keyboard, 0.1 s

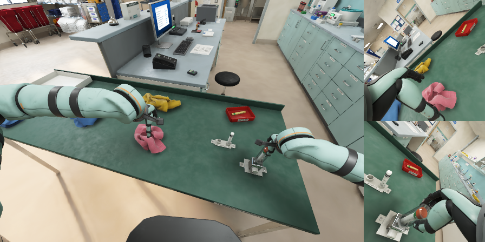R 344 481 293, -1 100 0, 53 1 85, 29, tips 10 18 104, 19 60 106, 3 59 106. L -113 375 339, 0 100 0, -7 0 -100, 81, tips 13 10 103, 18 -89 104, 3 -89 105. Base. Camera 641, 0 72 69, 100 0 0

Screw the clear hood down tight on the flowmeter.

R> z3 index 0 2 0 middle 0 1 0
